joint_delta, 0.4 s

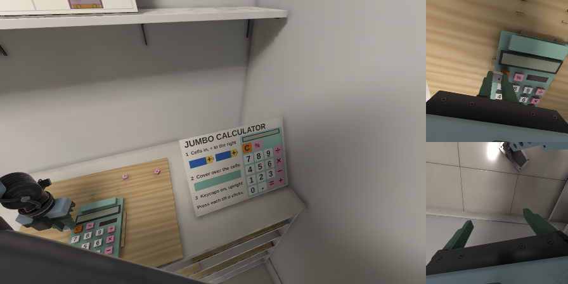R joints -3 28 -51 52 -163 22 -102, 40 -337 445, 1 0 -100, 62 79 0, 110. L joints -7 107 -33 112 -92 36 47, 248 536 866, 1 -1 -100, 45 -89 1, 19. Torso joints 506. Base. Head 12 41. Camera 111 18 1440, 74 16 -66, 21 -98 0

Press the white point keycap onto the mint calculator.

R500500500501500500500500 L477546461624339445330481 B500500500
